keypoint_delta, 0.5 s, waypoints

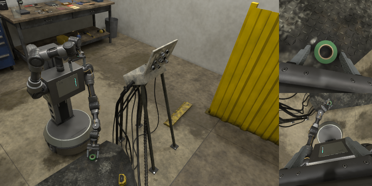R -421 813 1333, 0 100 0, -65 0 -76, 110. L -323 1650 1104, -3 84 -54, -100 0 6, 83. Camera 1670, 5 61 79, 100 -8 0

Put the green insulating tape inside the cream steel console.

R500500500 L500502499532499497467499501
